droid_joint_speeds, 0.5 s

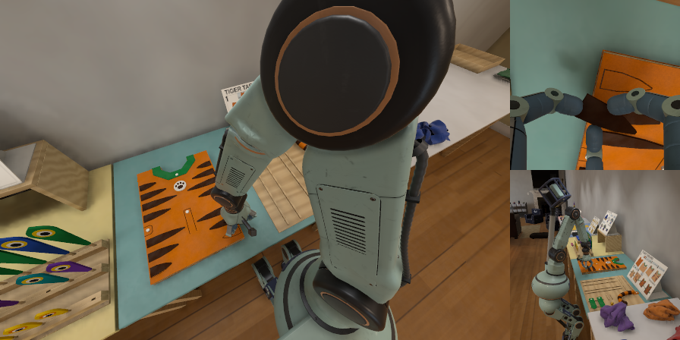R joints -26 12 141 -15 18 -30, 247 136 67, 1 0 -100, 34 94 0, 29, tips 0 -22 132, 20 11 133, -20 11 133. Torso joints 216. Base. Head -28 55. Camera 38 176 692, 50 -27 -82, -47 -88 0

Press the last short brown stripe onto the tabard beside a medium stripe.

[-0.14, 0.13, 0.03, -0.24, -0.14, -0.18, 0.90, 0.000, 0.000, 0.000, 0.000, 0.000, 0.000, 0.000, 0.000, 0.000, 0.000, 0.000, 0.000, 0.000, 0.00, 0.00]
